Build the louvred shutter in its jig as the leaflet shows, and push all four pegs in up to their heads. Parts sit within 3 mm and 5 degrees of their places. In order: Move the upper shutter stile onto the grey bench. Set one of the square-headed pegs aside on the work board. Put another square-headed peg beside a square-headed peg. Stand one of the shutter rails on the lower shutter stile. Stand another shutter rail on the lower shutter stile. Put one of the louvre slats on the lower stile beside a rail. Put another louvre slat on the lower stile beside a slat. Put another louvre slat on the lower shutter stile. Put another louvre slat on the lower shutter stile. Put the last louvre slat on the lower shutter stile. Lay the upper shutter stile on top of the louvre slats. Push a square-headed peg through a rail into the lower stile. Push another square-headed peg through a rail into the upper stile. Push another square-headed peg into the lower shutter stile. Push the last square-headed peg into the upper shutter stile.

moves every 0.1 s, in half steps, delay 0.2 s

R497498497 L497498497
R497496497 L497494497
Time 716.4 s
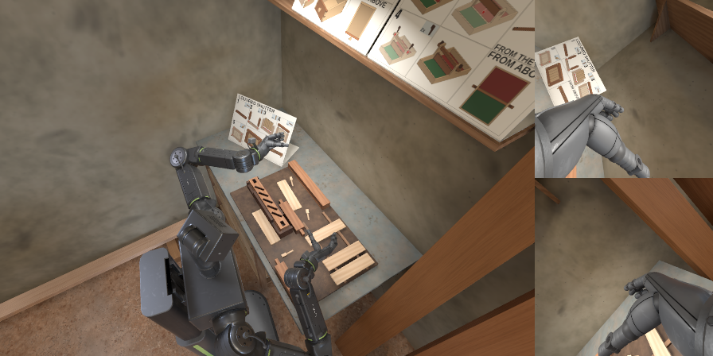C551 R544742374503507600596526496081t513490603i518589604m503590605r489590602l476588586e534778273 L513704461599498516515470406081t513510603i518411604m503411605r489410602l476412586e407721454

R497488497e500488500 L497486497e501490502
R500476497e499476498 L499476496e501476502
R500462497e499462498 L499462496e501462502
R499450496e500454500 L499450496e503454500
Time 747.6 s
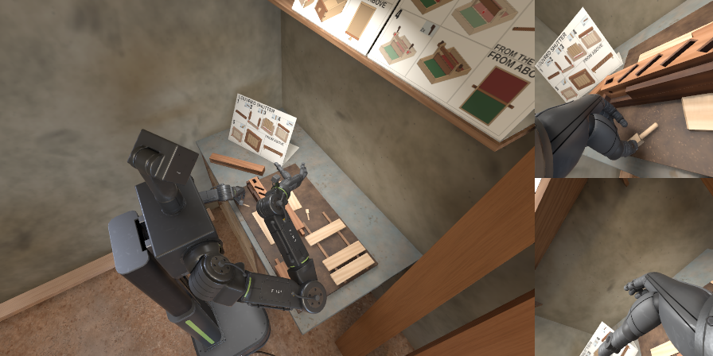C551 R517693417485507599596526513081t513490603i518589604m503590605r489590602l476588586e524728315 L459803458502600499458500409014t513479604i513442605m506464562r491466554l482467549e374753419

L584444477487540482500
L591450477488542484500
L598458478489542485500
L608472479494542490500
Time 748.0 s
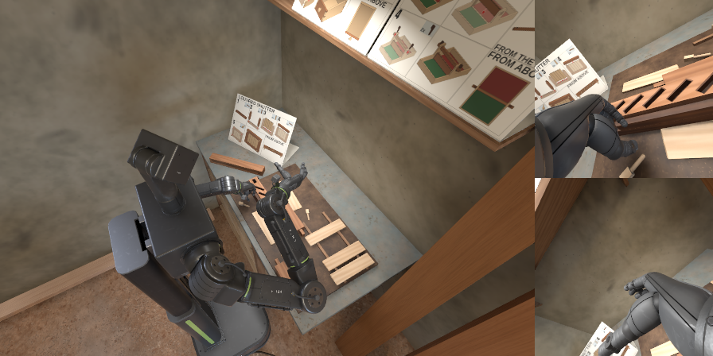C551 R517693417485507599596526513081t513490603i518589604m503590605r489590602l476588586e524728315 L473792454510599490438499421014t513479604i513442605m506464562r491466555l482467550e378753429

L616486481496542493500
L623498481498542497500
L626506482502542499500
L627512484503540501500
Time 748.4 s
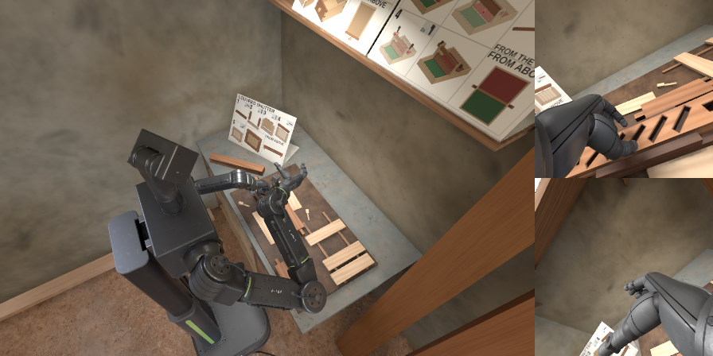C551 R517693417485507599596526513081t513490603i518589604m503590605r489590602l476588586e524728315 L492786449513598483420500440014t513479604i513442605m506464563r491466555l482467550e392754439

L627514484504540500500
L627516484504540500500
L626518482504538500500
L616526485504536500500
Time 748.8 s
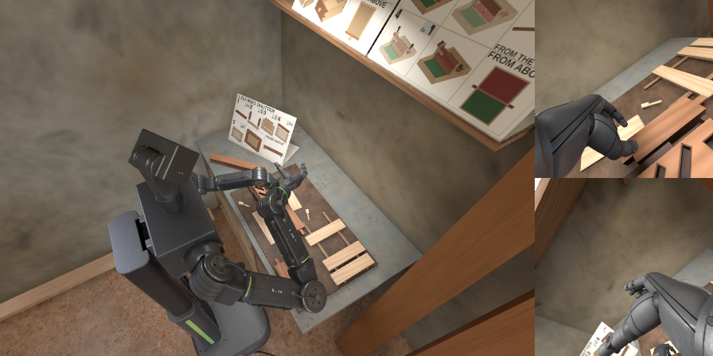C551 R517693417485507599596526513081t513490603i518589604m503590605r489590602l476588586e524728316 L515789446507598481408500462014t513479604i513442605m506464563r491466555l482467550e415754445

L603540486504532500500
L576552491502524499500
L540562493502512499500
L512552497
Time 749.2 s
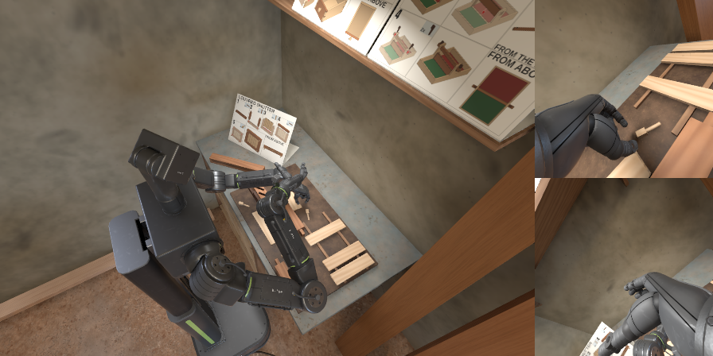C551 R517693417485507599596526513081t513490603i518589604m503590605r489590602l476588586e524728316 L536794443502598482401499484014t513479604i513442605m506464563r491466555l482467550e437749445

L499532498
hold
hold
hold
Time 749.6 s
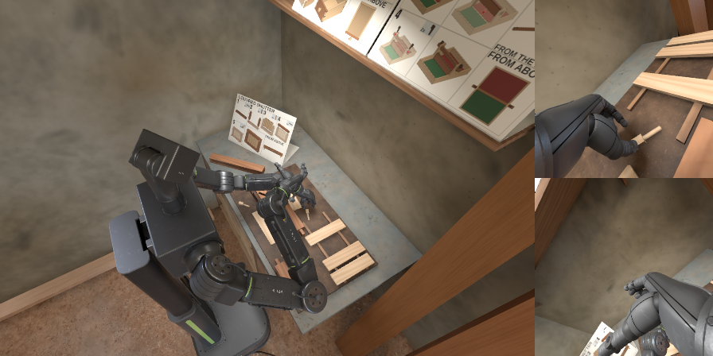C551 R517693417485507599596526513081t513490603i518589604m503590605r489590602l476588586e524728316 L541803443501598483401499490014t513479604i513442605m506464563r491466555l482467550e444748442

hold
hold
L497518499500502500500
L497538502500504500500
L498548501
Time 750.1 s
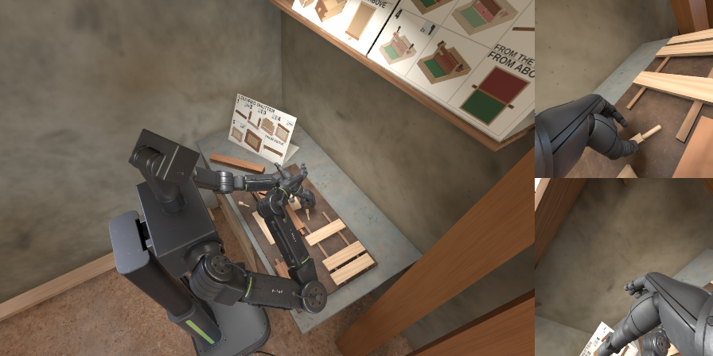C551 R517693417485507599596526513081t513490603i518589604m503590605r489590602l476588586e524728315 L541803443502599483401500490014t513479604i513442605m506464563r491466555l482467550e444748442

L497544499
L497528499
hold
hold
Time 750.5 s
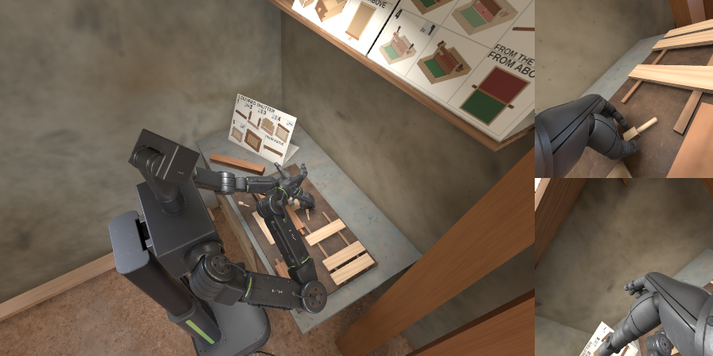C551 R517693417485507599596526513081t513490603i518589604m503590605r489590602l476588586e524728315 L541811443501598483400499491014t513479604i513442605m506464563r491466555l482467550e446747440

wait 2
Lt500497500i500502500
L499500498t500495500i500504500
hold
Lt500494500i500504500
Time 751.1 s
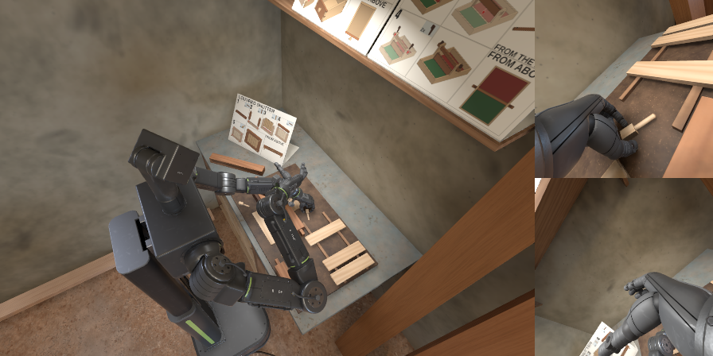C551 R517693417485507599596526513081t513490603i518589604m503590605r489590602l476588586e524728315 L541812443501598483400500491014t513479605i513442605m506464563r491466555l482467550e447747440

Lt500494499i500504500
Lt500494499i500504500
Lt500493499i501504500
Lt500495500i501504500
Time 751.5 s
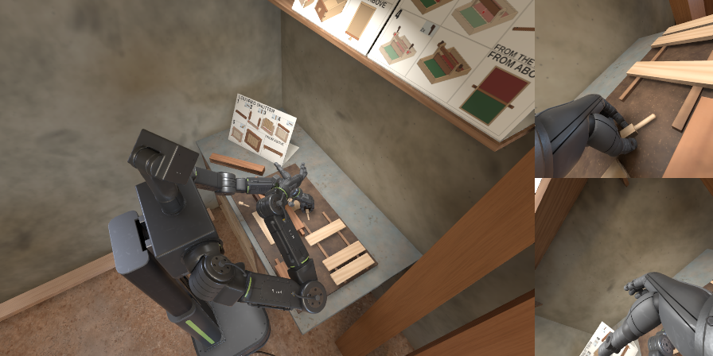C551 R517693417485507599596526513081t513490603i518589604m503590605r489590602l476588586e524728315 L541812443501599483400499491008t513476605i513447605m506464563r491466555l482467550e447747440

Lt500499500i500501500
Lt500494498i500505498m500500499l500500499
Lt501490496i501510496m500500497r500500498l500500498
Lt501488496i502511496
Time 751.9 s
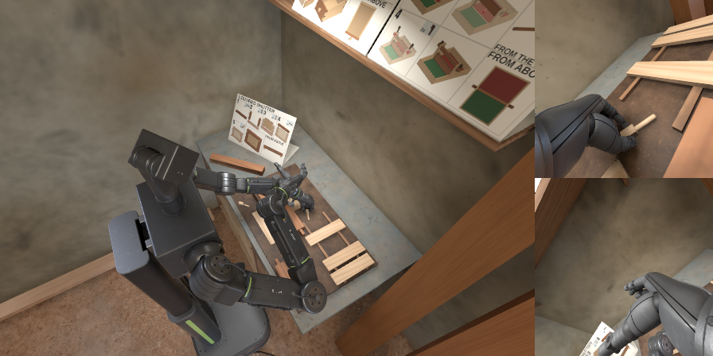C551 R517693417485507599596526513081t513490603i518589604m503590605r489590602l476588586e524728315 L541812443501599483400500491004t513474605i513449606m506464563r491466555l482467550e447747440

Lt501488496m500500497r500500498l501500498
Lm500500497r500500498l501500498
Lr500500498
Lm500500497r500500498l500500498
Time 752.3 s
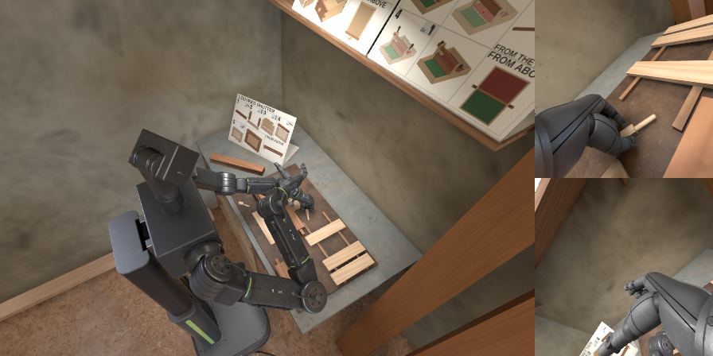C551 R517693417485507599596526513081t513490603i518589604m503590605r489590602l476588586e524728315 L541813443501599483400500491003t513473604i513451605m506464560r491466553l482467548e447747440

hold
Lm500500497r500500498l500500498
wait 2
L499496498m500499498r500499498l500499498
L499478498
L497454499t501490497i501509497r500499498
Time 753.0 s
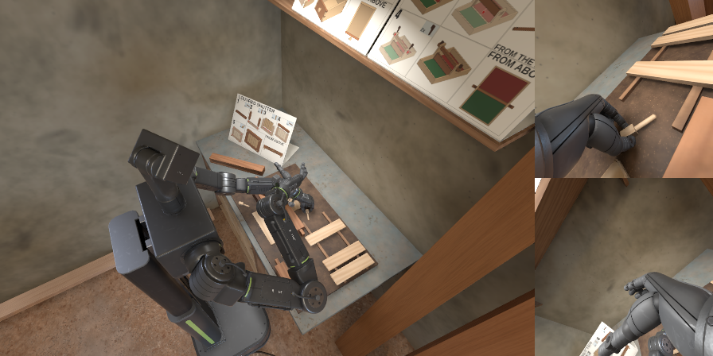C551 R517693417485507599596526513081t513490603i518589604m503590605r489590602l476588586e524728315 L541813443501599483400500491003t513473604i513451605m506464554r492466550l482467545e447747440

L492428502500498500500t501494499i501505499r500499499l500499499
L482412508500494500500m500500501r500499500l500500501
L457412518500482500500t501493498i501506498
L432420530500468500500t501492498i501508497
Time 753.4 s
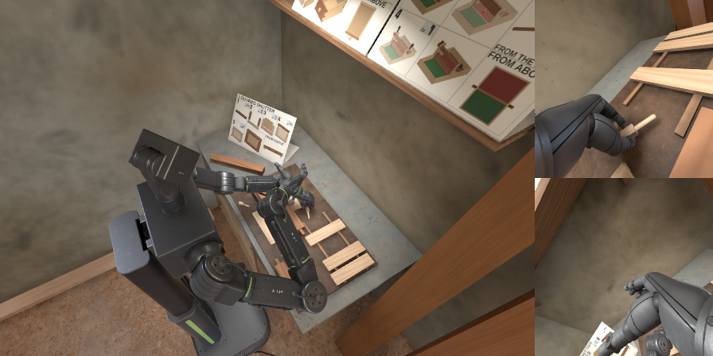C551 R517693417485507599596526513081t513490603i518589604m503590605r489590602l476588586e524728315 L541806443501599483400500491004t513473604i513450605m506463553r492465547l482466543e444748442

L411438538500458500500t501491497i501509496l500499500
L402454539498456501500t501490497i501510497r500500499l500499499
L398472536498454501500t501489496i501511496m500500499
L396484533498454501500i502511496
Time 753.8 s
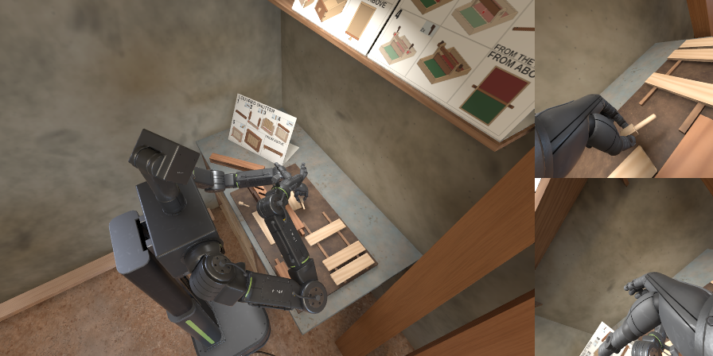C551 R517693417485507599596526513081t513490603i518589604m503590605r489590602l476588586e524728315 L531791448504599484403500475003t513472604i513450605m506463554r492464548l482466544e431751446

L393494528500454500500
L391500524501454502500
L389506521501454502500
L388510519501454502500
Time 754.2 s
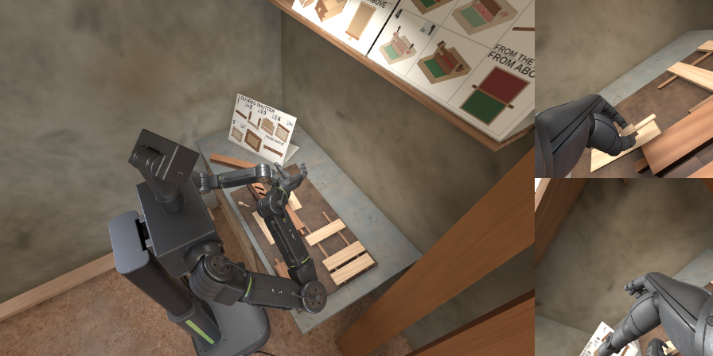C551 R517693417485507599596526513081t513490603i518589604m503590605r489590602l476588586e524728315 L513787454509598485414500449003t513472604i513451605m506463553r492464547l481465543e414754446

L387512517501454502500
L387512517501454502500
L387512517501454502500
L387512517501452502500
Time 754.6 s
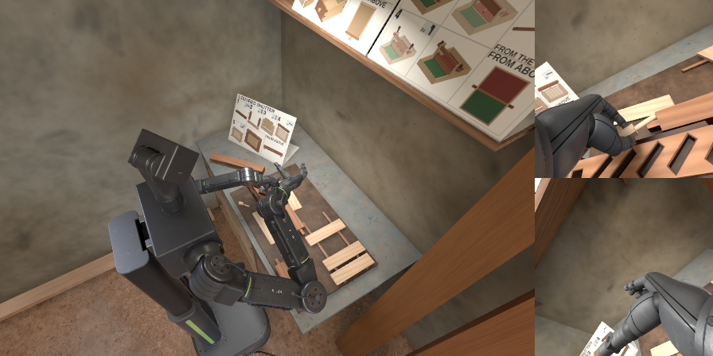C551 R517693417485507599596526513081t513490603i518589604m503590605r489590602l476588586e524728315 L494789459513598488432500427003t513472604i514451605m506463553r492464547l481465543e396755440

L389512516501452502500
L389514516501452502500
L393518516499454503500e439484443
L398526516499454503500e451484443
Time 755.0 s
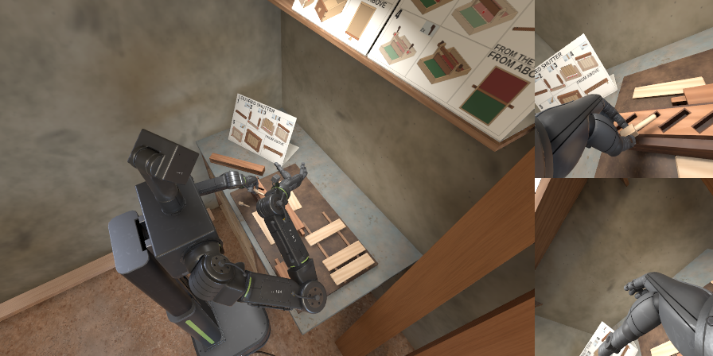C551 R517693417485507599596526513081t513490603i518589604m503590605r489590602l476588586e524728315 L474790462516598492456500410003t513472604i514451605m506463553r492464547l481465543e382754430

L411540515501454502500e467492440
L425556514501454502500
L445572509501460502500
L464580505501466502500
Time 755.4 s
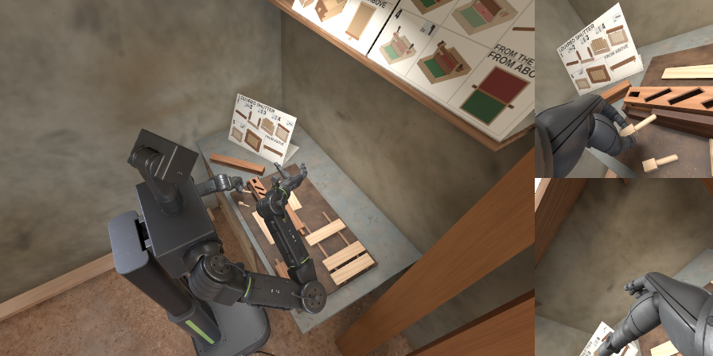C551 R517693417485507599596526513081t513490603i518589604m503590605r489590602l476588586e524728315 L456795466517598497483500401003t513472604i514451605m506463553r492464547l481465543e372751420

L478574501501478502500
L490558499
L495534499500496500500
L497516499
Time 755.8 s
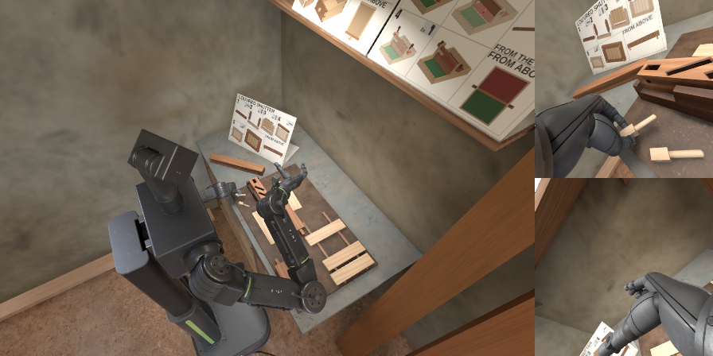C551 R517693417485507599596526513081t513490603i518589604m503590605r489590602l476588586e524728315 L449808468517598501504500400003t513472604i514451605m506463553r492464547l481465543e374753411

Lt502492498i501507498
L499500498t501495499i500504499m500500501
Lm500500502r500500501l501501501
Lt500496499i500504499
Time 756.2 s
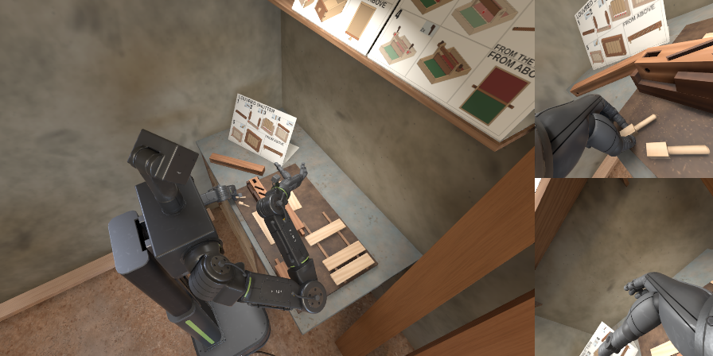C551 R517693417485507599596526513081t513490603i518589604m503590605r489590602l476588586e524728315 L448812468517598501506500400003t513472604i513451605m506463553r492464547l481465543e375754409

Lt500499500i500502500m500500499l500500501
Lt500501500i501500500r500500499l500499499
Lt500501500i500499500
Lt500502500i500498500l500500499
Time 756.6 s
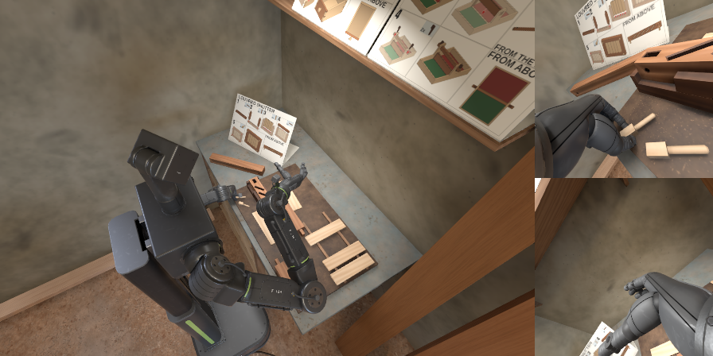C551 R517693417485507599596526513081t513490603i518589604m503590605r489590602l476588586e524728315 L448812468517599501506500400004t513473604i513449606m506463554r492464548l482466544e376754409

Lt500502500i499497500
Lt500504500i500495500m500500502r500500501l500501501
Lm500502503r500502503l500501503
Li500497500m499501506r500501505
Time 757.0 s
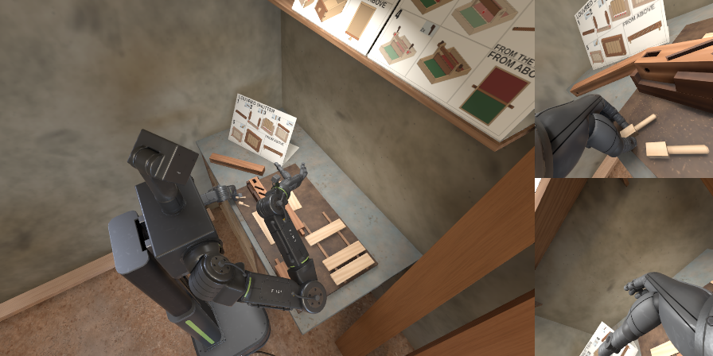C551 R517693417485507599596526513081t513490603i518589604m503590605r489590602l476588586e524728315 L448812468517599501506500400008t513475605i513447606m506463553r492464547l481465543e376754409

Lr500501503l501501504
L499494498m500500505r500500502
L502474499500504500500m500500502r500500502l500500502e490494511
L503452498502508499500m500500502l500500501e482490517
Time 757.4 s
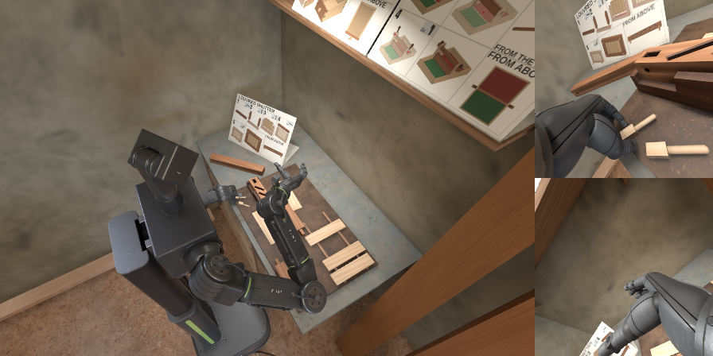C551 R517693417485507599596526513081t513490603i518589604m503590605r489590602l476588586e524728315 L448812468517599501506500400012t513478604i513443606m505464558r492466551l482466546e376754409

L511448496502520499500m500500502r500500502l500500501
L519458493501532497500l500500501
L525468492502540496500m500499501r500500502l500500501
L525474492501542495500
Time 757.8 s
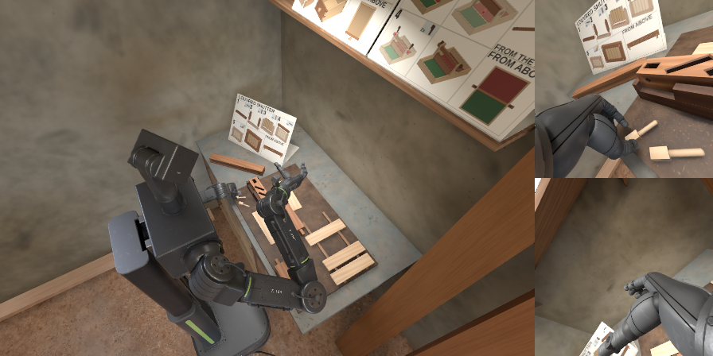C551 R517693417485507599596526513081t513490603i518589604m503590605r489590602l476588586e524728315 L449806468518598501501500400012t513478604i513443606m505464561r492466553l482467548e373753412

L527478491501544495500l501501501
L527480491501544495500
L527480491501546495500
L527482491501546495500e481466571
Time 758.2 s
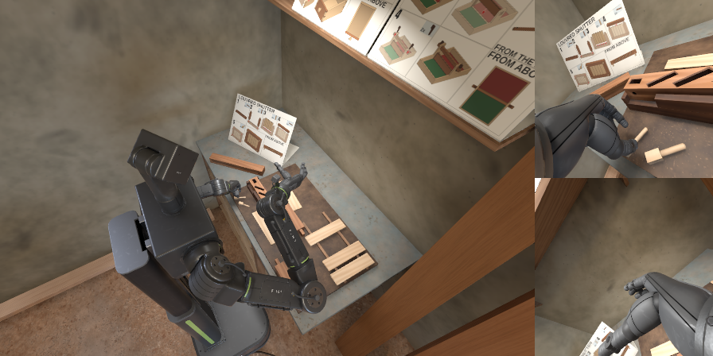C551 R517693417485507599596526513081t513490603i518589604m503590605r489590602l476588586e524728315 L454801466519598497476502403013t513478604i513443606m505463562r492466555l482467550e368749420

L527482491501546495500e486464575
L528484493501544495500e492462577
L528484493501544495500
L528484493501544495500
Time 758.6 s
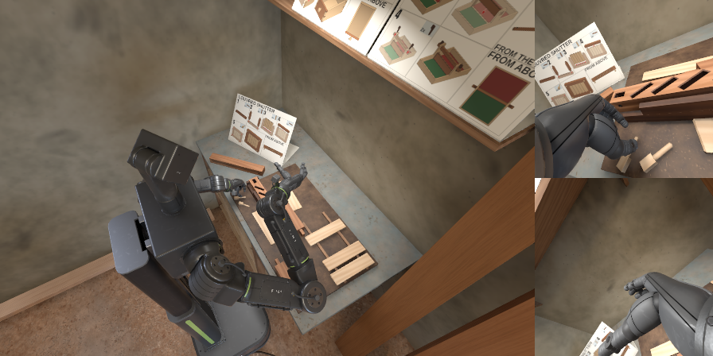C551 R517693417485507599596526513081t513490603i518589604m503590605r489590602l476588586e524728315 L459798464521598492449504414013t513478604i513443606m505463562r492466555l482468550e365744432

L527484491501544495500
L527484491501544495500
L530484492501546495500
L530484492501546495500
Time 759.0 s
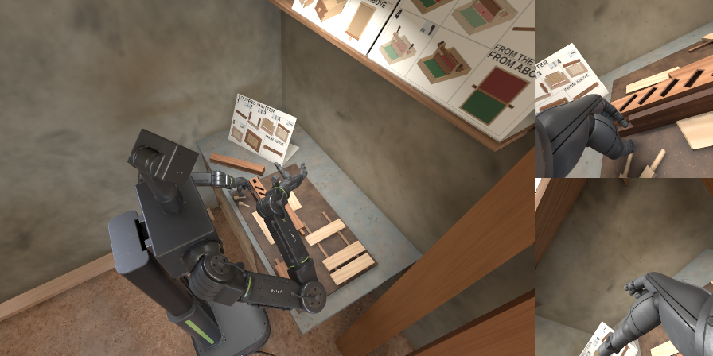C551 R517693417485507599596526513081t513490603i518589604m503590605r489590602l476588586e524728315 L465795463520597488428507431013t513478604i513443606m505463562r492466555l482468550e365737445

L530484492501546495500
L528484493501544495500
L528484493501544495500
L529486495501544495500
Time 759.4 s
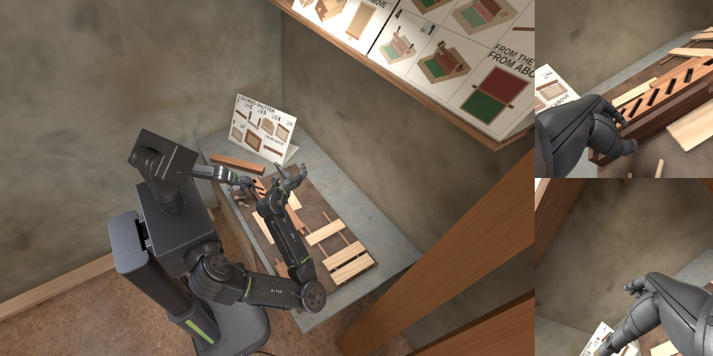C551 R517693417485507599596526513081t513490603i518589604m503590605r489590602l476588586e524728315 L470793461519597483412510454013t513478604i513443606m505463562r492466555l482468550e370728459

L531486494501546495500
L529486495502544496500
L529488497502544496500
L529488497502544496500
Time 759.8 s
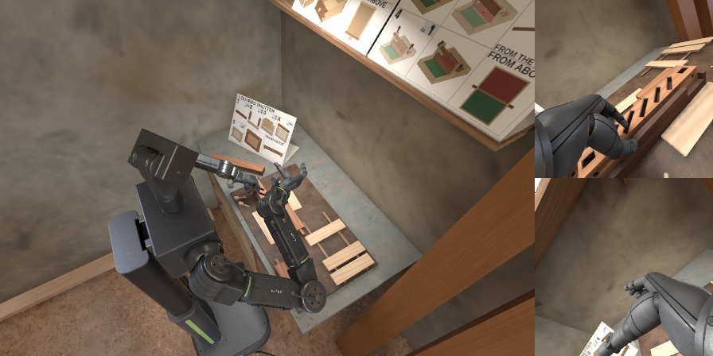C551 R517693417485507599596526513081t513490603i518589604m503590605r489590602l476588586e524728315 L476791459517596479403513481013t513478604i513443606m505463562r492466555l482468550e379719471

L531488498502544496500
L532490495501544495500
L533490493501546495500
L534492492500546493500
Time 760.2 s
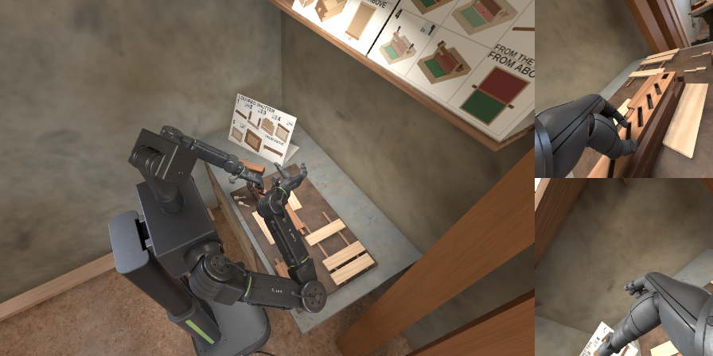C551 R517693417485507599596526513081t513490603i518589604m503590605r489590602l476588586e524728316 L481789459513596477401515508013t513478604i513443606m505463562r492466555l482468550e389712479

L534492492501546495500
L534494494501544495500
L534496494502544496500
L535500496502544496500
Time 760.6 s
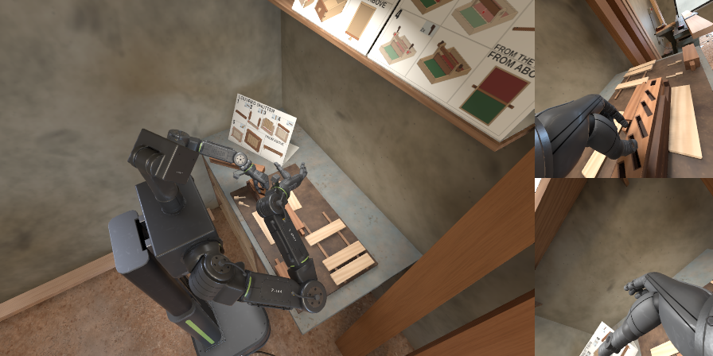C551 R517693417485507599596526513081t513490603i518589604m503590605r489590602l476588586e524728315 L487788458509596474408518535013t513478604i513443606m505463562r492466555l482468550e396718478

L535502496502544496500
L533502497502544496500
L532502495502544496500
L532504495504544495500
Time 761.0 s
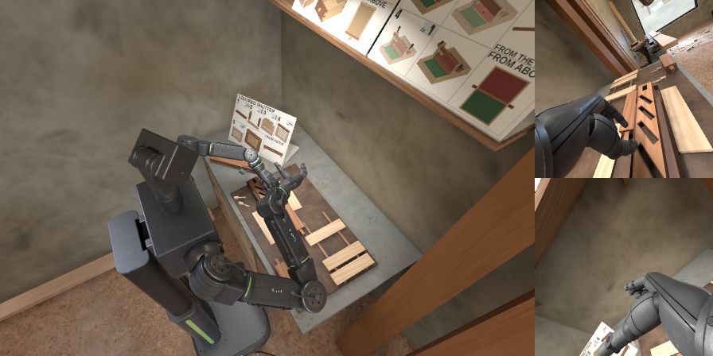C551 R517693417485507599596526513081t513490603i518589604m503590605r489590602l476588586e524728315 L493788458504596474422520559013t513478604i513443606m505463562r492466555l482468550e406725476

L532508495504542495500
L530514496502538496500
L523528496501530497500
L514538496502518499500
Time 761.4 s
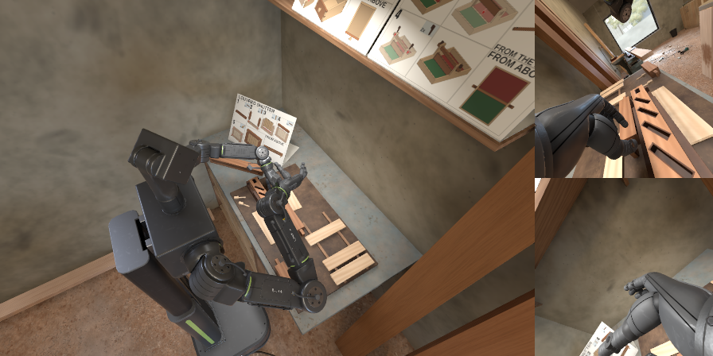C551 R517693417485507599596526513081t513490603i518589604m503590605r489590602l476588586e524728316 L499790458500597474441521578013t513478604i513443606m505463562r492466555l482468550e419729473

L504530495502508499500
L499514498
hold
hold
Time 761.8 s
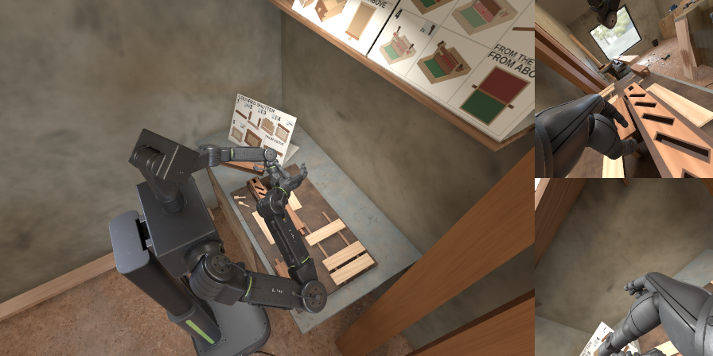C551 R517693417485507599596526513081t513490603i518589604m503590605r489590602l476588586e524728316 L502795457497597475453521586013t513478604i513443606m505463562r492466555l482468550e429732469

hold
L501518497
L499536498
L499552498
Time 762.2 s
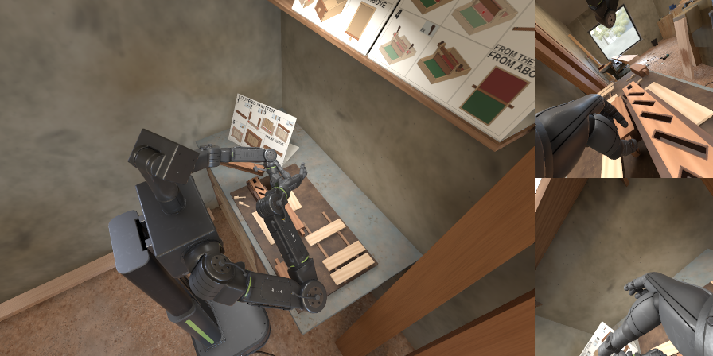C551 R517693417485507599596526513081t513490603i518589604m503590605r489590602l476588586e524728315 L502796457498597475453521586013t513478604i513443606m505463562r492466555l482468550e429732469

L500554500
L500548500
L500536500
L506520503504500495500
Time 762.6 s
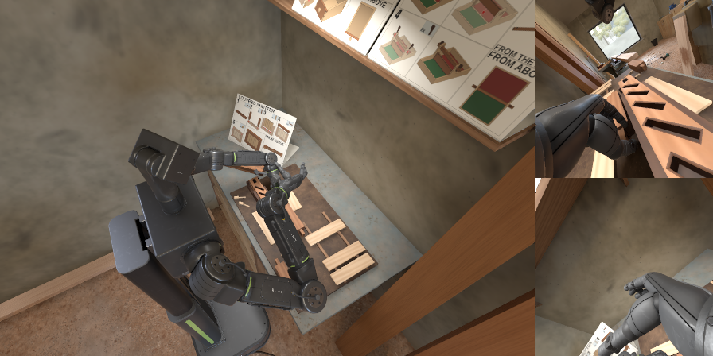C551 R517693417485507599596526513081t513490603i518589604m503590605r489590602l476588586e524728315 L502804458497597474453521586013t513478604i513443606m505463562r492466555l482468550e434735465

L516506507507500492500
L523500512507498489500
L527498514509496488500i500499500
L529498513509496488500
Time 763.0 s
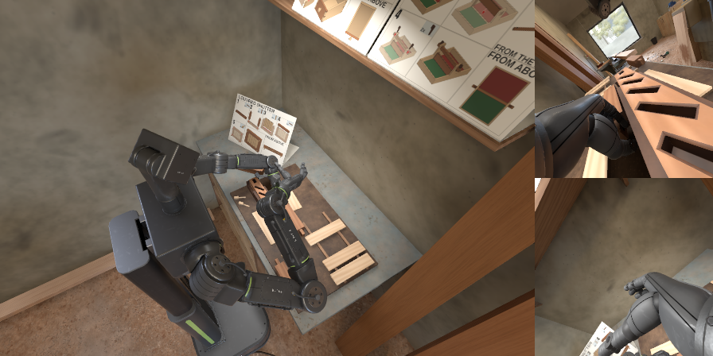C551 R517693417485507599596526513081t513490603i518589604m503590605r489590602l476588586e524728316 L504809458500597476454521586013t513478604i513443606m505463562r492466555l482468550e438736462

L529498513509496488500
L528498512507498489500i499500500
L523494512507498489500
L511484507
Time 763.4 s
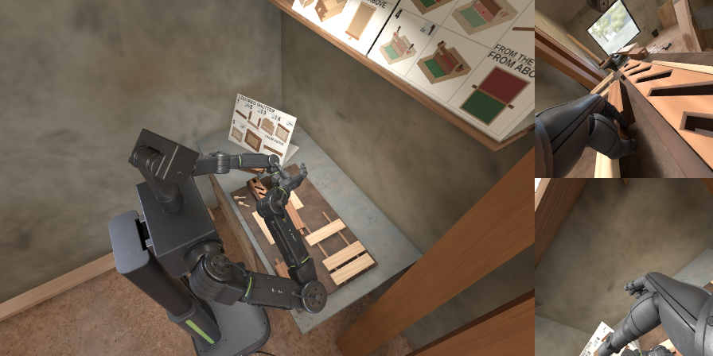C551 R517693417485507599596526513081t513490603i518589604m503590605r489590602l476588586e524728315 L509809461507598481454521586013t513478604i513442606m505463562r492466555l482468550e441735461

L502468499
L495448496
L493436495e457482537
L496434498e466478534
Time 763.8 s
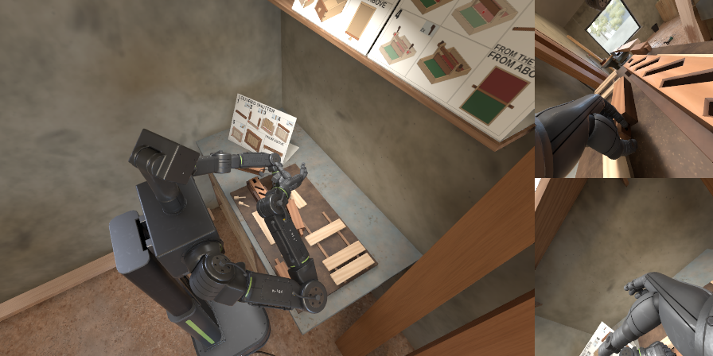C551 R517693417485507599596526513081t513490603i518589604m503590605r489590602l476588586e524728315 L512807463512598484454520586013t513478604i512442606m505463562r492466555l482468550e440735461

L498444497e475478524
L498462497
hold
hold
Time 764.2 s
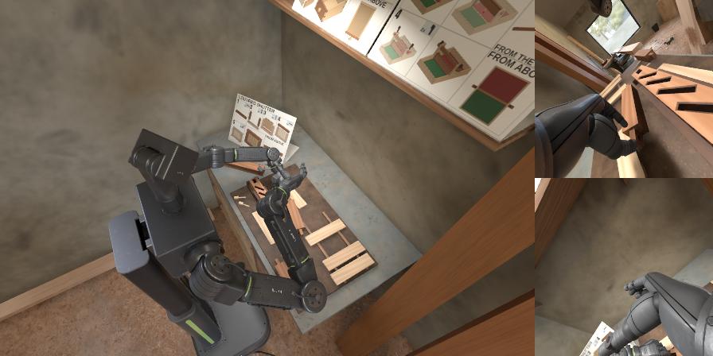C551 R517693417485507599596526513081t513490603i518589604m503590605r489590602l476588586e524728316 L512796463513598484454520586013t513479604i512442606m505463562r492466555l482468550e433731468

L499498498499500498500
hold
hold
hold
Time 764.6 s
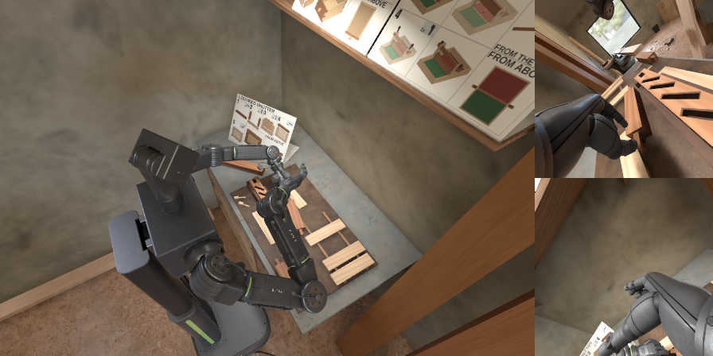C551 R517693417485507599596526513081t513490603i518589604m503590605r489590602l476588586e524728315 L512794463513598484454520586013t513479604i512442606m505463562r492466555l482468550e432731469

Lt499504501i500495501m500500504r500501501
Lt499513502i501485502m499498517r500502510l500501503
Lt500524501i501476500m498481536r498490534l500499522
Lt500526498i503477498m497454537r496461545l497479539
Lt500519497i505484497m499455524r497445533l493450532
